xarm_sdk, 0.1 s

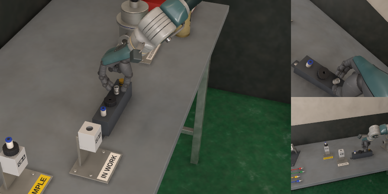R 620 -185 76, 0 1 -100, 98 -18 0, 24, tips 15 27 125, 24 66 125, 6 66 125, -10 40 66, -21 39 59. Base. Camera 414 776 836, 10 -77 -63, -99 -14 1
arm.set_servo_cartesian([620.2, -185.1, 75.9, -179.9, -0.3, 79.6])
arm.set_gripper_position(212)
arm.move_thumb(15.1, 27.2, 124.6)
arm.move_index(23.7, 65.8, 125.0)
arm.move_middle(6.0, 66.5, 125.4)
arm.move_ring(-9.7, 40.0, 65.6)
arm.move_little(-20.9, 39.3, 59.3)
base.move(0.0, 0.0, 0.0)

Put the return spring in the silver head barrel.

arm.set_servo_cartesian([620.9, -185.2, 73.3, -180.0, -0.3, 79.6])
arm.move_thumb(15.3, 27.2, 124.6)
arm.move_index(23.7, 65.9, 125.0)
arm.move_middle(6.0, 66.7, 125.5)
arm.move_ring(-9.7, 40.1, 65.4)
arm.move_little(-20.6, 39.3, 59.5)
